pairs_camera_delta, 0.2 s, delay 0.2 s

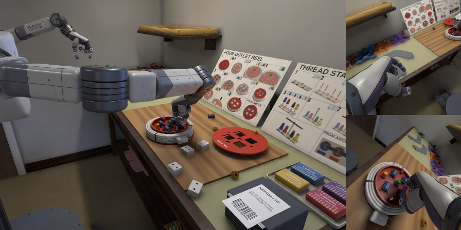R 24 32 868, -2 91 42, -44 -38 81, 0, tips 17 39 106, 19 51 108, 6 44 70, -10 40 63, -22 39 57. L -481 -316 1238, 10 99 3, -95 11 -30, 27, tips 15 -14 124, 21 -77 125, 6 -34 76, -9 -32 67, -20 -34 61. Base. Camera 1225, 0 -92 -39

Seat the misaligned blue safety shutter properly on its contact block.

R: position x=+3 y=+9 z=+4 rotation rx=+0.0 ry=+0.1 rz=-0.1 thumb thumb_x=+0 thumb_y=+2 thumb_z=-1 index index_x=+0 index_y=-2 index_z=-1 middle middle_x=+0 middle_y=+0 middle_z=+0 ring ring_x=+0 ring_y=+0 ring_z=+0 little little_x=+0 little_y=+0 little_z=+0 | L: position x=-1 y=+0 z=-1 grip=-1 thumb thumb_x=+0 thumb_y=+0 thumb_z=+0 index index_x=+0 index_y=+0 index_z=+0 middle middle_x=+0 middle_y=+0 middle_z=+0 ring ring_x=+0 ring_y=+0 ring_z=+1 little little_x=+1 little_y=+0 little_z=+1 | base forward=+0 left=+0 turn_left=+0.0
